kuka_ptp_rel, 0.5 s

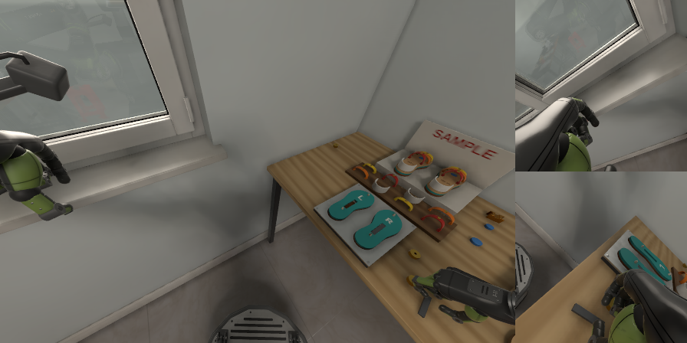R joints 69 126 -106 126 123 -34 -71, 187 -419 24, 0 0 -100, 75 66 0, 11, tips 17 29 106, 17 66 108, 6 43 75, -10 40 66, -21 39 60. L joints 162 70 -107 141 108 -115 102, 261 299 333, 0 0 -100, -77 -64 0, 38, tips 15 -10 115, 15 -84 116, 6 -44 74, -10 -40 66, -21 -39 59. Torso joints 370. Base. Head 1 44. Camera 100 1 543, 72 1 -70, 2 -100 0

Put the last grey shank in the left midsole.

R: PTP_REL {A1 1.24, A2 -2.04, A3 -4.83, A4 -1.40, A5 -0.26, A6 2.73, A7 -2.53}
R: GRIP(9.8)
R: SET_thumb({thumb_x -0.8, thumb_y 1.9, thumb_z 0.3})
R: SET_index({index_x 0.1, index_y -2.6, index_z 0.1})
L: GRIP(38.2)
